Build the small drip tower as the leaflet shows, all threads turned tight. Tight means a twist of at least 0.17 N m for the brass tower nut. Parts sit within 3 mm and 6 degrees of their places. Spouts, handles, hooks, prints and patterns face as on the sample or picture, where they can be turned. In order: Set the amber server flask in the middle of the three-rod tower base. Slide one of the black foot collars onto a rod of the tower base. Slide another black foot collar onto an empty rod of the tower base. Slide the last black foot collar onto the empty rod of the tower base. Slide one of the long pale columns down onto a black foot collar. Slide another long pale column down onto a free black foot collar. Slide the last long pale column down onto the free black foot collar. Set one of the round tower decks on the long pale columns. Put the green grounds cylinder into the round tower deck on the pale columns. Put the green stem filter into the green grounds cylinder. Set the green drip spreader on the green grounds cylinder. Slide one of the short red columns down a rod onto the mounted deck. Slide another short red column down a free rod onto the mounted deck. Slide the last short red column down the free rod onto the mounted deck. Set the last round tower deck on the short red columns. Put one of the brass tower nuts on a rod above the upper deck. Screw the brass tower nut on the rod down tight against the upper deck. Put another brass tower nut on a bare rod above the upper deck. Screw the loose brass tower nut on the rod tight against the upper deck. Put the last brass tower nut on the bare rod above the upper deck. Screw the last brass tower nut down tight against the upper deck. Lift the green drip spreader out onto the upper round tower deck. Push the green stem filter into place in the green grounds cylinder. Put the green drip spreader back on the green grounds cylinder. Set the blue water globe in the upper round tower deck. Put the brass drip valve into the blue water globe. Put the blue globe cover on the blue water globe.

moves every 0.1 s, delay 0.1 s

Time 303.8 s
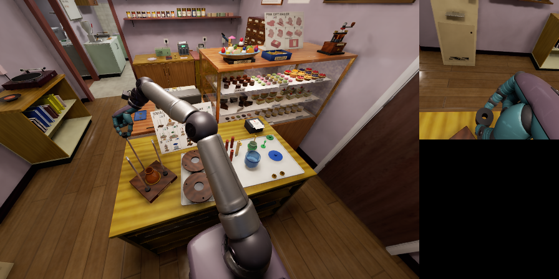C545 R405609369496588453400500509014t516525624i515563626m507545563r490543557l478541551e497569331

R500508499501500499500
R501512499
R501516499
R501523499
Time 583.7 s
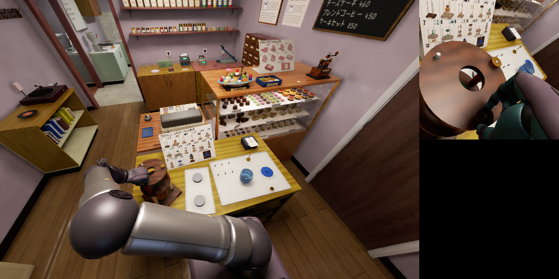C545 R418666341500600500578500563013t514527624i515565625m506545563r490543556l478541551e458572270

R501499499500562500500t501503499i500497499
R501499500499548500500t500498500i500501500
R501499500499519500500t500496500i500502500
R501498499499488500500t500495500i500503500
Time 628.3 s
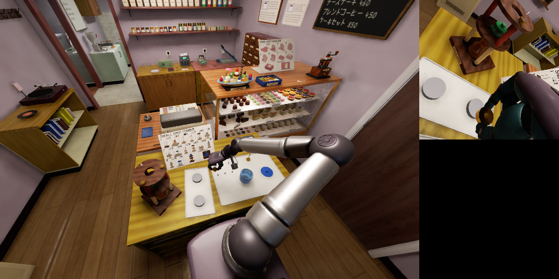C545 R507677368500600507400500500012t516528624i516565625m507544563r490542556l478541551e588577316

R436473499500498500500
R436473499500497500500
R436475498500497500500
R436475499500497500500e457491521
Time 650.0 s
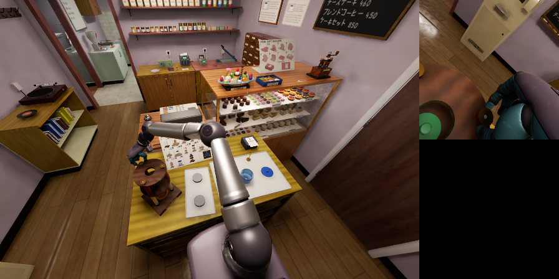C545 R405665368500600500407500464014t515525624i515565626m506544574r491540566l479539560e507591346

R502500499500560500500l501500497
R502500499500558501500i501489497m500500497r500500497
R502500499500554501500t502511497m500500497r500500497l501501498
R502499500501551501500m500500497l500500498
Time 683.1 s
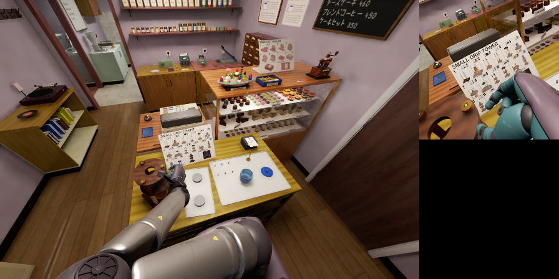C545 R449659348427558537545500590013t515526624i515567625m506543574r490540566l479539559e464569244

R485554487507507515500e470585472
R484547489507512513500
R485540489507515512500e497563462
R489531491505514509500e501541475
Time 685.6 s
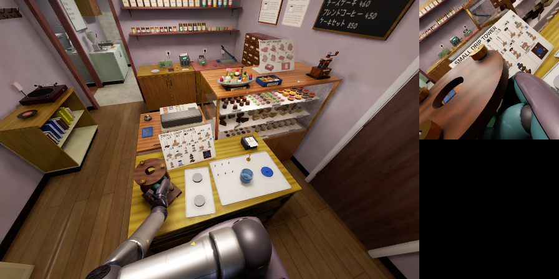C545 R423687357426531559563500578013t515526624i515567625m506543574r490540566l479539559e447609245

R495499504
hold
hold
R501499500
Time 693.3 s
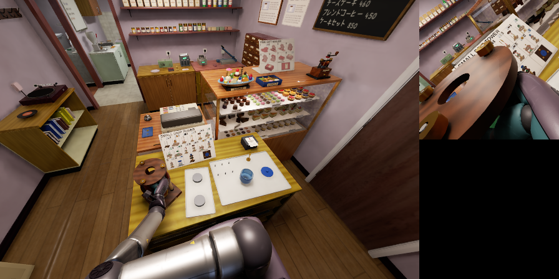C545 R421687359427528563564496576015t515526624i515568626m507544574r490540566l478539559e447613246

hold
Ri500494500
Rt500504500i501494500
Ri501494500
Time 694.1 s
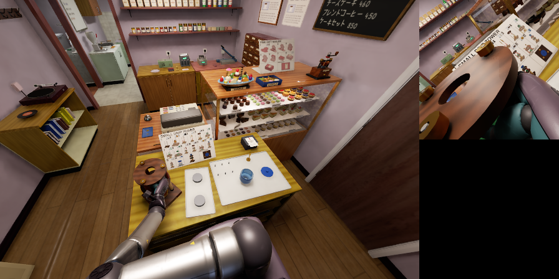C545 R421687359427528563564496577007t515530624i515560626m507544574r490540566l478539559e447613246

R501498500501500501500m500500497r500500497l501500497
R501497500502500502500m500500497r500500497
R501495499503499504500t501511497m500500497l500500498
R502494499504499505500i502489496m500500497r500500497l500500498
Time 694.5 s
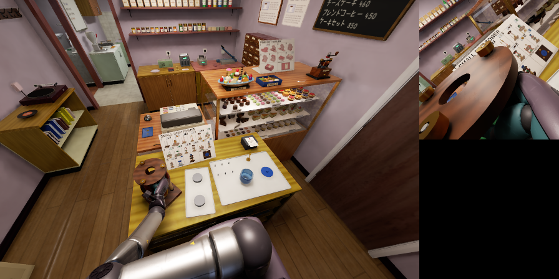C545 R421687359427526563564496576005t515532624i516560625m507544570r490540562l479540556e447613245

R503493498504499505500
R505493497504500505500m500500497r500501497l500501498
R508493494503500504500
R512495491502500503500t502511497m500500497r500501498l500501498
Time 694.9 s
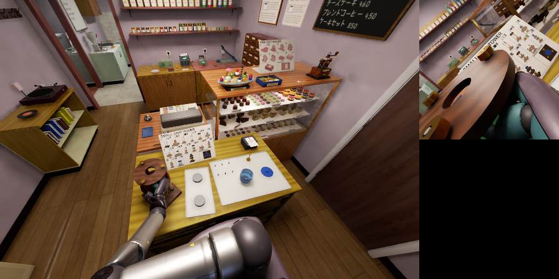C545 R421684358425519563564497577005t515531624i516559625m507544567r490541559l479540554e447615244

R517496487
R521496484500500500500m500500497r500501498l500501498
R526496481499500498500
R528495479498501498500e508489481
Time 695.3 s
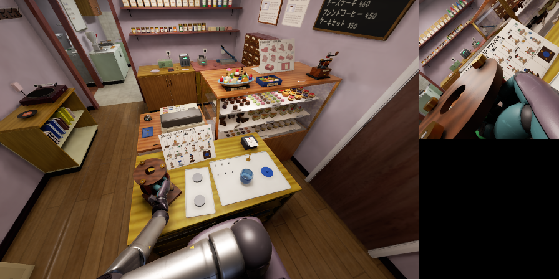C545 R426683354425517563564497577005t515531624i516559625m507544564r490542557l478541552e449614239

R531496476498501497500m500501499r499501499e510489477
R532496475497500496500e510486480
R532496476497500496500e508480488
R530495478497500496500e505474498
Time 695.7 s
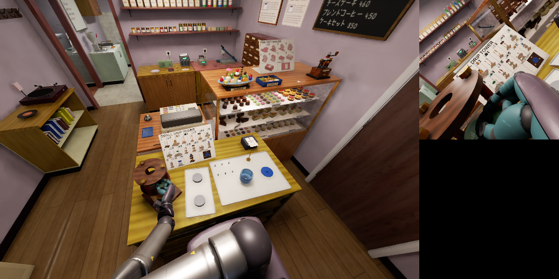C545 R435682347426521563564496577006t515531624i516559625m507545562r490542556l478542551e451611234

R525497482497500497500e503475503
R519497486e501479506
R511498492499500499500e501488503
hold
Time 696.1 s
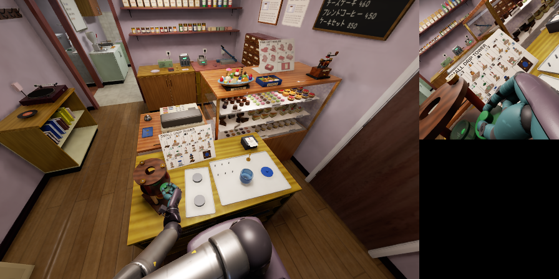C545 R444681340426527562564497577006t515531624i516559625m507545562r490542556l478542551e452603234

R502500499
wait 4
R501500500
R501501500
hold
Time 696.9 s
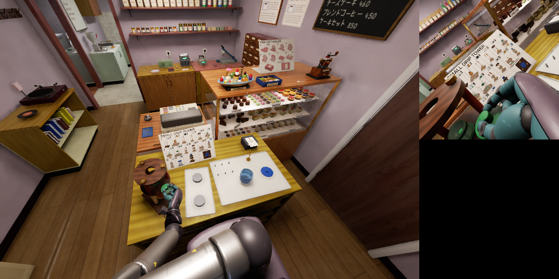C545 R445681339427527562564496577006t515531624i516559625m507545562r490542556l478542551e453602234

hold
hold
R503492499499500500500
R504485498
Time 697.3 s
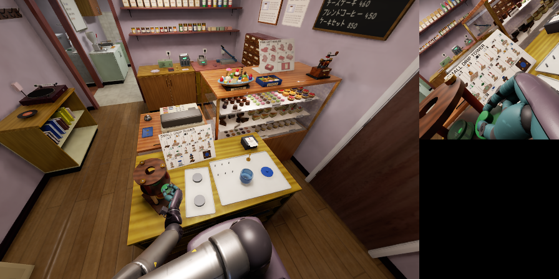C545 R445681339427527562564496577006t515531624i516559625m507545562r490542556l478542551e452602234

R504473498e508468503
R503466498499500501500t503511497i501490497r500501500e511455511
R500460501e514448514
R496460504e517451512
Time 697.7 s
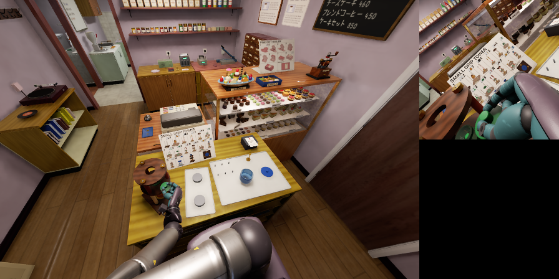C545 R445673338426528562564498577006t516531624i516559625m507545562r490543556l478542551e455593235

R489464510e515462509
R484472514e510474509
R479483518e502488510
R477493520e496498511
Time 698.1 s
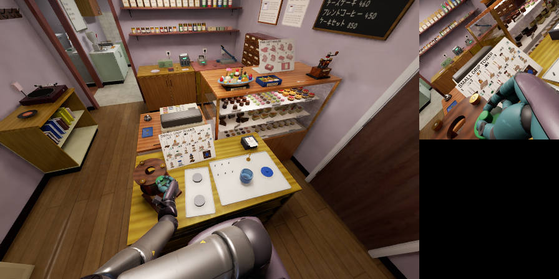C545 R441661342426528562564498577006t517532624i516560625m507545562r490543556l478542551e460579239

R478501519e492506511
R481505516e491510510
R487507511e491510507
R492508508e492511505
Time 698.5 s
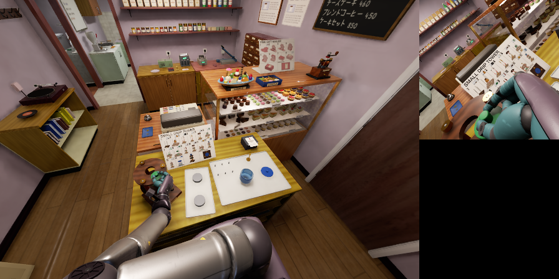C545 R434661348426528562564498577006t517532624i516560625m507545562r490543556l478542551e458579243

R496507504
R499505502t500508498i501492498
R501503500t500503499i500497499
Rt500499500i500501500
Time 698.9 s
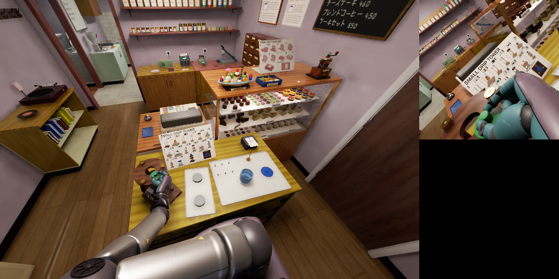C545 R432664349426527562564498577006t516531624i516560626m507545562r490543556l478542551e456582244

Rt501497500i500503500
Rt501495500i500505500
Rt499493500i499509500m500499505r500498503l501498502
R501499500t498496500i499507500m500499504r500499503l501498505
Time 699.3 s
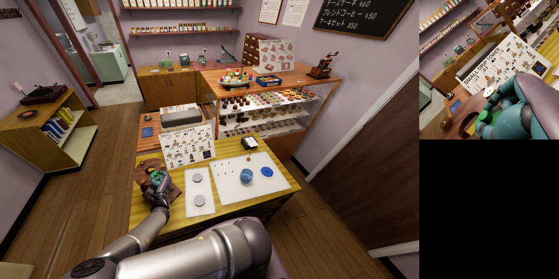C545 R432664349426528562564498577014t517526624i515565626m507545563r490543556l478541551e455583244

Ri500504500m499499508r500498507l500499504
Rt499496500i500505500m499499507r500500504l500499503
R504498497t500484500i500516500r500499503l500500502
R508497494t500473501i500527500r500500502
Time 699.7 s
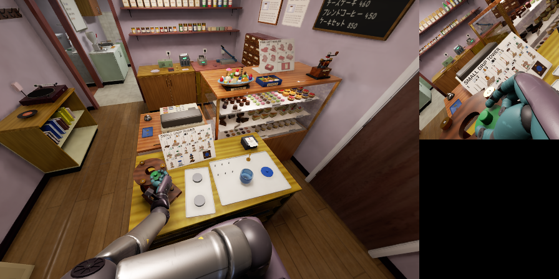C545 R432664349426528562564498577020t515523624i515572626m506543571r490541562l478539556e456583244

R512498487500499498500t500470500i500529499m500500502r500500502l501500502
R513499481500498495500t500477498i500521497r500500502
R512502474501496491500r500500502l500500502
R510505470502495488500i500504499l500500502
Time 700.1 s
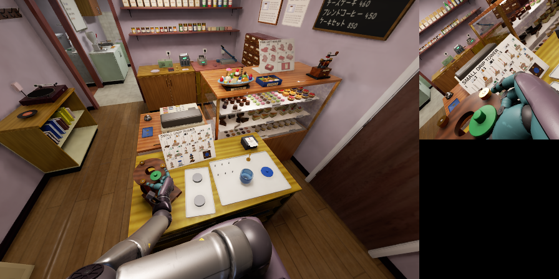C545 R435664345427530561563496578067t515491624i515603624m506543574r490541564l479539558e457581242

R507510468503494485500r500499501e508499482
R505513469504493483500r500499501e505498490
R502516474505491482500e500500500
R501519480505490482500e496504505
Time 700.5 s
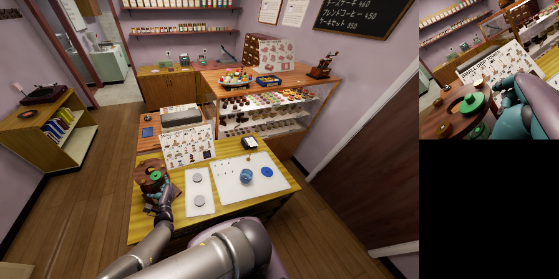C545 R437668334428541557555483582072t515488623i515606624m506543574r490540566l478539560e460580237

R501522487506489483500e491514504
R500523492506489484500e489522499
R500524495507489484500
R499524497508489485500
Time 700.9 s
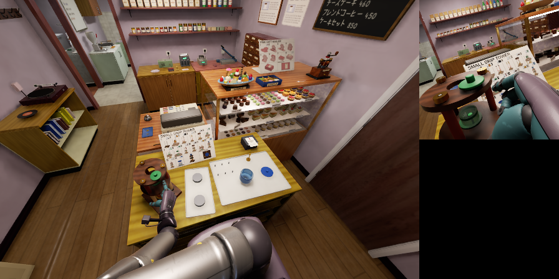C545 R437677329431552551537465586072t515488623i515606624m506543574r490540566l478539560e457586237

R499524497509490485500
R499524498509491487500
R496522499508492488500
R494521501508493489500
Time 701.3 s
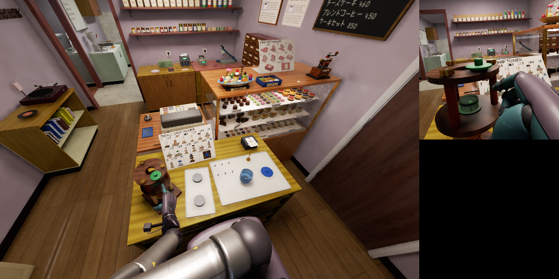C545 R436684328435558549523453585072t515488623i515606624m506543574r490540566l478539560e454595235

R491519503508495491500
R489518505507496492500e496528496
R489516506506497494500
R489513507505497494500
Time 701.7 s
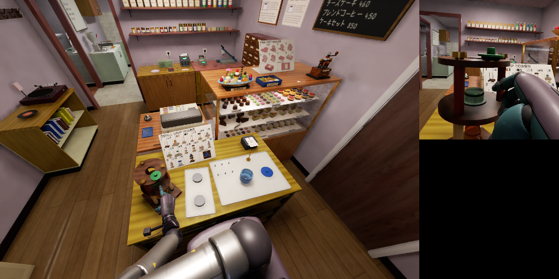C545 R433691330438560550512444582072t515488623i515606624m506543574r490540566l478539560e452605234

R490510508504498496500
R491507510503499497500
R492504512
R493502512
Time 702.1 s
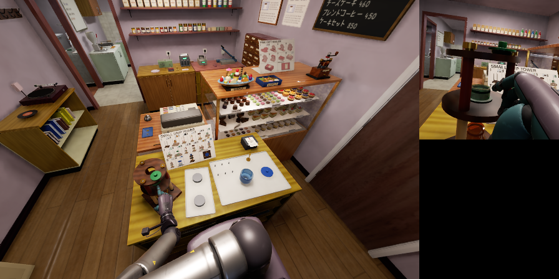C545 R430695332440561552507440579072t515488623i515606624m506543574r490540566l478539560e451611235

R494501511
R495501510
R496501509
R497500507
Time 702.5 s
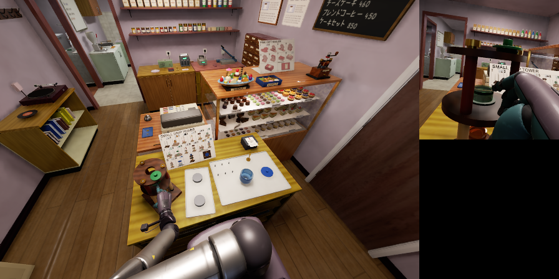C545 R427695336440561552507439579072t515488623i515606624m506543574r490540566l478539560e449612237

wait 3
R501500500
hold
R500500502
R499500504
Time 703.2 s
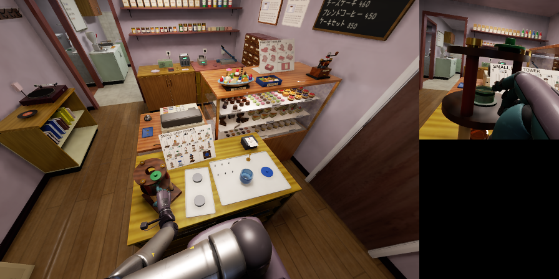C545 R426696338440561552507439579072t515488623i515606624m506543574r490540566l478539560e449612239

R497500508
R494501512
R492501515e496504510
R490502516498500499500e497503509
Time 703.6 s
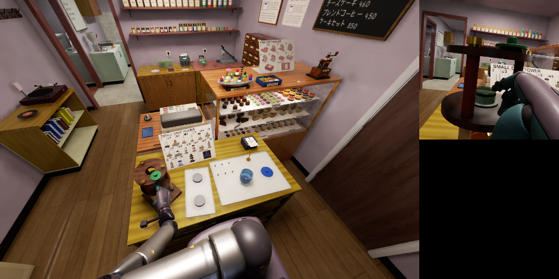C545 R425696340440561552507439579072t515488623i515606624m506543574r490540566l478539560e448613241

R491502515496501498500e497496511
R492502513494503497500
R493501509492504496500
R495501507492504495500
